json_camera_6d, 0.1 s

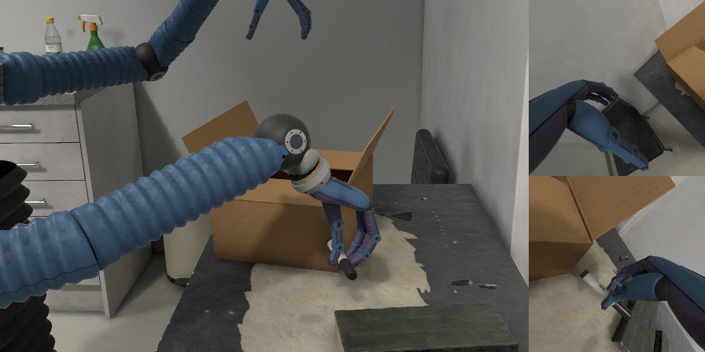R 130 133 1068, 5 95 32, 97 -12 19, 13, tips 15 26 145, 22 54 142, 6 54 142, -11 53 138. L 31 -356 1611, 4 95 32, -99 0 13, 116, tips 15 27 139, 23 -111 142, 6 -111 142, -10 -112 137. Camera 556, -4 -95 -32
{"right": {"position": [0.130, 0.133, 1.068], "rotation": [-0.220, -0.302, 0.927, 0.974, -0.116, 0.194], "gripper": 0.013, "thumb": [0.015, 0.026, 0.145], "index": [0.022, 0.054, 0.142], "middle": [0.006, 0.054, 0.142], "ring": [-0.011, 0.053, 0.138]}, "left": {"position": [0.031, -0.356, 1.611], "rotation": [-0.118, 0.324, -0.939, -0.992, 0.002, 0.125], "gripper": 0.116, "thumb": [0.015, 0.027, 0.139], "index": [0.023, -0.111, 0.142], "middle": [0.006, -0.111, 0.142], "ring": [-0.010, -0.112, 0.137]}}

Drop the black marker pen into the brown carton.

{"right": {"position": [0.122, 0.098, 1.057], "rotation": [-0.095, -0.314, 0.945, 0.994, -0.074, 0.076], "gripper": 0.000, "thumb": [0.016, 0.047, 0.143], "index": [0.021, 0.042, 0.137], "middle": [0.006, 0.049, 0.139], "ring": [-0.010, 0.050, 0.136]}, "left": {"position": [0.031, -0.356, 1.611], "rotation": [-0.118, 0.325, -0.938, -0.992, 0.003, 0.125], "gripper": 0.116, "thumb": [0.015, 0.027, 0.139], "index": [0.023, -0.111, 0.142], "middle": [0.006, -0.111, 0.142], "ring": [-0.010, -0.112, 0.137]}}
